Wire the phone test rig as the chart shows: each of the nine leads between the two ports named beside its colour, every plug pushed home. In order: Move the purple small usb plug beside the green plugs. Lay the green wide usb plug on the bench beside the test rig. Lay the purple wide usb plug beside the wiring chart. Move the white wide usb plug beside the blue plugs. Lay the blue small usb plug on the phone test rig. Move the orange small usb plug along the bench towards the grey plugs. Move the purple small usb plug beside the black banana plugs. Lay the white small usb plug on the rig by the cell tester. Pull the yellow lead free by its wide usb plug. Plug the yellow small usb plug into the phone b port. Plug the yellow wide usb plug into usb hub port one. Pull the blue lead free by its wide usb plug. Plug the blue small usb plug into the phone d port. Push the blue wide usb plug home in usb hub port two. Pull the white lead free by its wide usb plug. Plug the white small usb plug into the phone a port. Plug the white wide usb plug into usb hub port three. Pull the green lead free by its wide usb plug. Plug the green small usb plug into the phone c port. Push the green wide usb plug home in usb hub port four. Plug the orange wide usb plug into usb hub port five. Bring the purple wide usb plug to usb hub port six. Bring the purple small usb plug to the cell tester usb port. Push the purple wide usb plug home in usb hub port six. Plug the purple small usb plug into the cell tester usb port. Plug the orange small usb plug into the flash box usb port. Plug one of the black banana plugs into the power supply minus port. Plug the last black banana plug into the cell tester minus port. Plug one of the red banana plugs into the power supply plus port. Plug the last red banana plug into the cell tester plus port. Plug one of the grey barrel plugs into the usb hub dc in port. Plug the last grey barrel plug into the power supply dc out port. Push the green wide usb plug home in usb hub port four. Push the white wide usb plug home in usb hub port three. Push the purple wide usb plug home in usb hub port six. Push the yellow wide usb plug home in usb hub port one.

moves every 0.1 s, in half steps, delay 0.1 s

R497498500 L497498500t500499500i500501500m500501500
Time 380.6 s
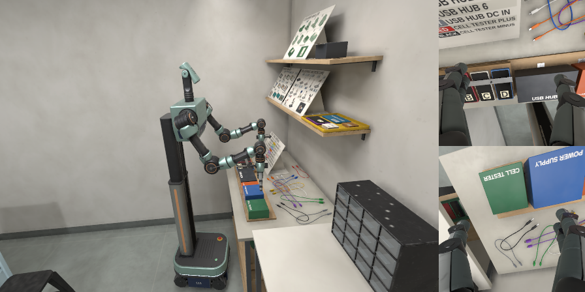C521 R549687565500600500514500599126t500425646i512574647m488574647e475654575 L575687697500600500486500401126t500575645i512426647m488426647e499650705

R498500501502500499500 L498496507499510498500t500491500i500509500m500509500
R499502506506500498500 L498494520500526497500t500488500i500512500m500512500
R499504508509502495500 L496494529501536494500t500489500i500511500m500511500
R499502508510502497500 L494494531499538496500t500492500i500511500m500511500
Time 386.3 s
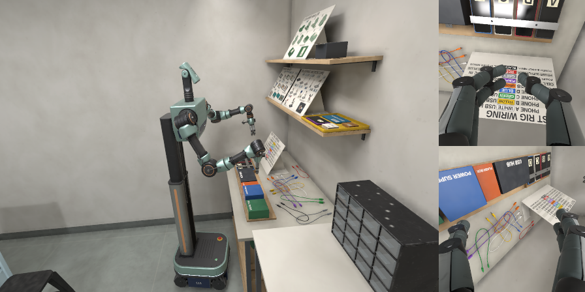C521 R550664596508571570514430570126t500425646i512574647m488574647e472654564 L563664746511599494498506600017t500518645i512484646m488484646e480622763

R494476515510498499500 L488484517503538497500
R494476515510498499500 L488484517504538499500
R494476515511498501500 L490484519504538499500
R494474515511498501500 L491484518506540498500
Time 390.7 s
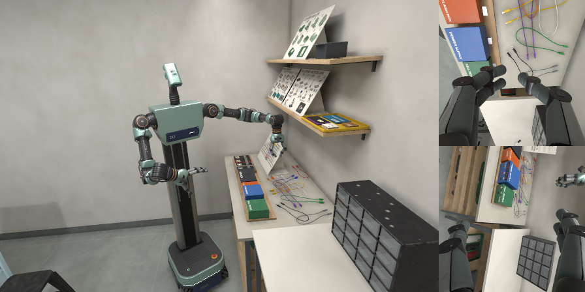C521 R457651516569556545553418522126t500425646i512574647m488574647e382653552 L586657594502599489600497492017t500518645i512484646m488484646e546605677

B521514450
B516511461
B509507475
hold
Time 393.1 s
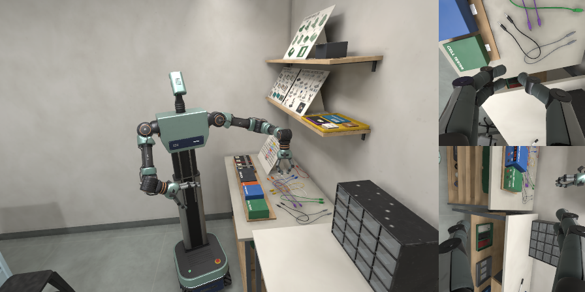C521 R448667506575556534555418514126t500425646i512574647m488574647e379666554 L588672565500599489597497477017t500518645i512484646m488484646e563618647

R497538503e502540499 L495538504e499546498
R497538503e502540499 L497538503e499546498
R497536503e502540499 L497534503e500544497
R498540501e502540499 L497536503e500546497
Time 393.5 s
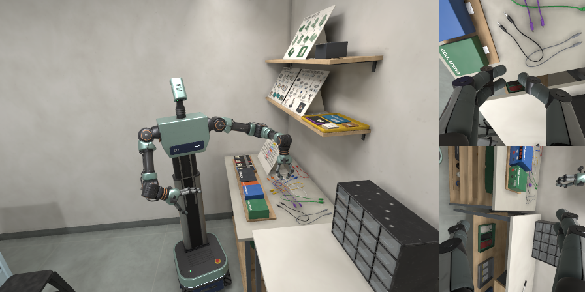C521 R448675506575556534555418514126t500425646i512574647m488574647e379675554 L587680565500599489597497477017t500518645i512484646m488484646e563627647

R497540500e502540499 L497538503e499546498
R497540500e502540499 L497540503e499548498
R496538501e500542497 L497538503e499546498
R497538503e502542499 L497538503e499546498
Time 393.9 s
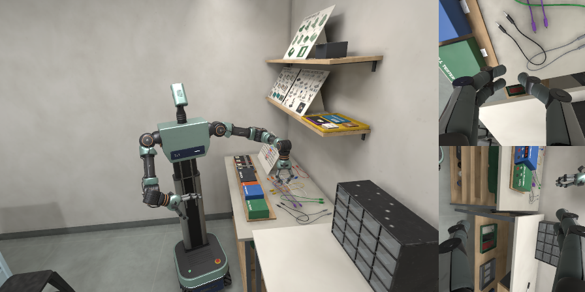C521 R448684506575556534555418514126t500425646i512574647m488574647e379684554 L587689565500599489597497477017t500518645i512484646m488484646e563636647

R497540503e502542499 L497540503e499548498
R498540501e502540499 L497538503e499546498
R498540501e502540499 L498538504e499546498
R497540503e502542499 L497538503e499546498
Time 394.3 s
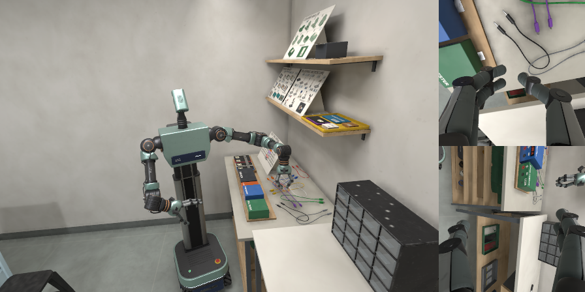C521 R448693506575556534555418514126t500425646i512574647m488574647e379693554 L587698565500599489597497477017t500518645i512484646m488484646e563644647

R497540503e502542499 L497540503e499548498
R496540501e502542499 L497538503e499548498
R497536500e502540496 L497536503e500544497
R498530501e503540495 L497528503e502540499
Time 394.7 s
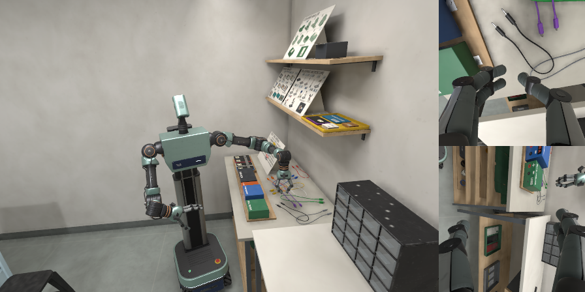C521 R448702506575556534555418514126t500425646i512574647m488574647e379702554 L587707565500599489597497477017t500518645i512484646m488484646e563653647

R498520501e503530495 L497518503e502530499
R497510503 L497508503
hold
hold
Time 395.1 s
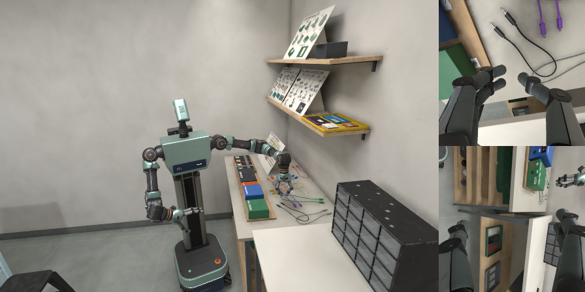C521 R448705506575556534555418514126t500425646i512574647m488574647e379708553 L587710565500599489597497477017t500518645i512484646m488484646e563659647

hold
hold
L533504509498488501500
L567512515498476501500
L580518522500470503500
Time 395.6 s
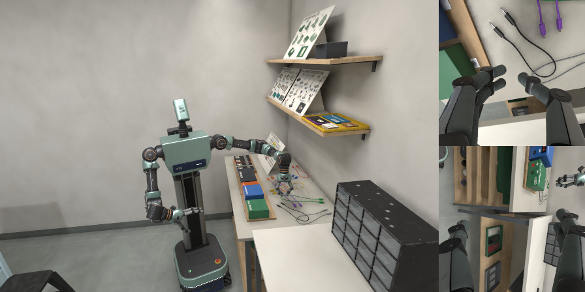C521 R448705506575556534555418514126t500425646i512574647m488574647e379708553 L590711565500599489598497480017t500518645i512484646m488484646e563659647

L576522525500468503500
L571524529501468504500
L565528534502470506500
L555534538502470506500
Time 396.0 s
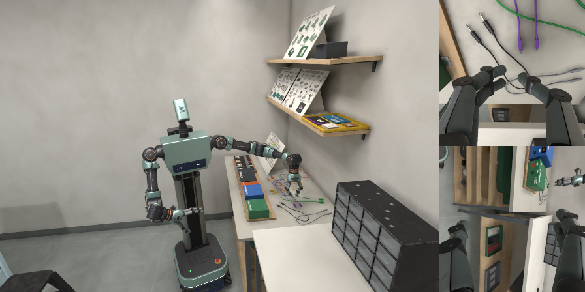C521 R448705507575556534555418514126t500425646i512574647m488574647e379708553 L607716570500599488600501502017t500518645i512484646m488484646e562664643

L548536538502472506500
L526522525503484503500
L506506511
hold
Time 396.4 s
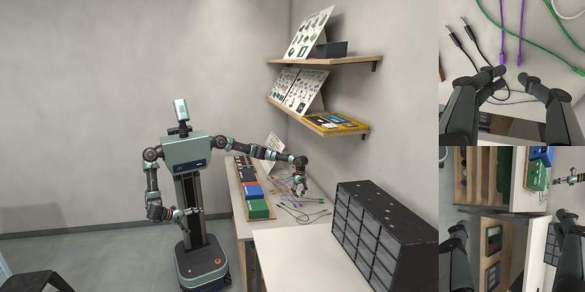C521 R448705507575556534555418514126t500425646i512574647m488574647e379708553 L616723577496599490598506520017t500518645i512484646m488484646e561667639

hold
L498498501500500500500
L498498501
L500512503
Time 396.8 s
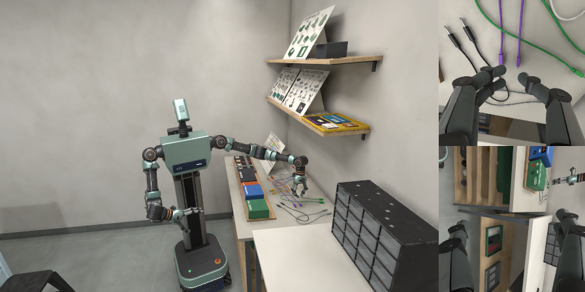C521 R448705507575556534555418514126t500425646i512574647m488574647e379708553 L617723577497599490598505520017t500518645i512484646m488484646e561668638

L505536503
L511556504500498500500
L511562504
L508554504
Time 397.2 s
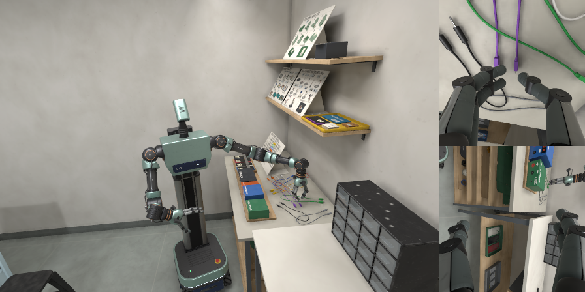C521 R448705507575556534555418514126t500425646i512574647m488574647e379708553 L618730577496599490598506521017t500518645i512484646m488484646e560671635

L504536502
L500520503
L497516503
L497512503
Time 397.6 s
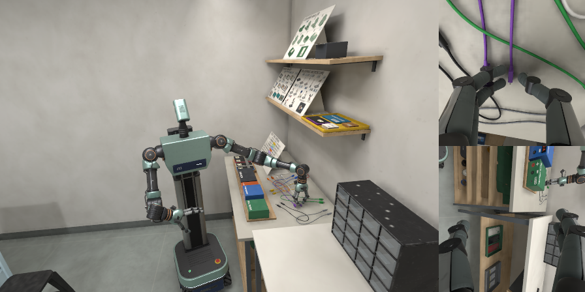C521 R448706506575556534555418514126t500425646i512574647m488574647e379708553 L620739577496599490598506521017t500518645i512484646m488484646e558675631

hold
L497500500
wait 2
L496502501t500496500i500504500m500504500
L496504501
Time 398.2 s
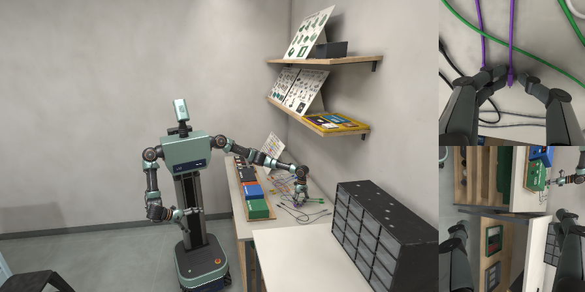C521 R448706507575556534555418514126t500425646i512574647m488574647e379708554 L620741578497599490598505521016t500517645i512484646m488484646e558676631

Lt500496500i500504500m500504500
Lt500496500i500504500m500504500
Lt500496500i500504500m500504500
Lt500496500i500504500m500504500
